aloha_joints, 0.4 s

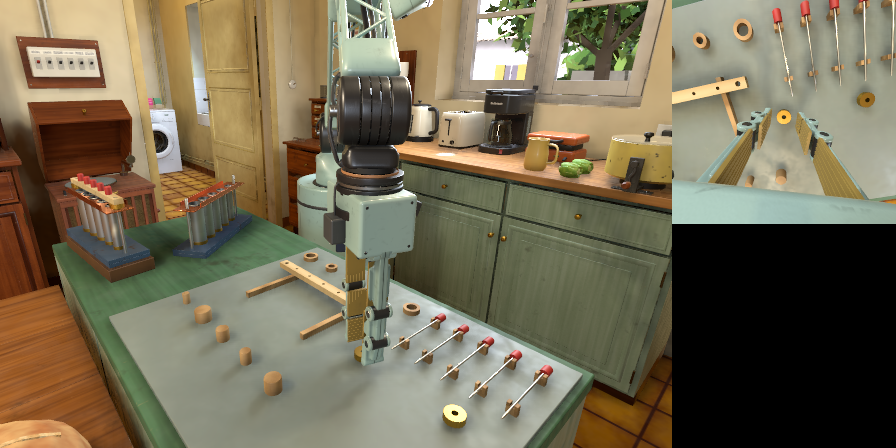R joints 24 49 79 0 52 -109, 866 -369 49, 0 0 -100, 100 -8 0, 49. Torso joints 38. Base. Camera 1318 -637 426, -85 41 -34, 44 90 0
[0.414, 0.847, 1.387, -0.005, 0.910, -1.905, 0.28, 0.038, 0.000, 0.000, 0.000]

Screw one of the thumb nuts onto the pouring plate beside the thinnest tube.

[0.414, 0.857, 1.394, -0.004, 0.890, -1.906, 0.28, 0.038, 0.000, 0.000, 0.000]
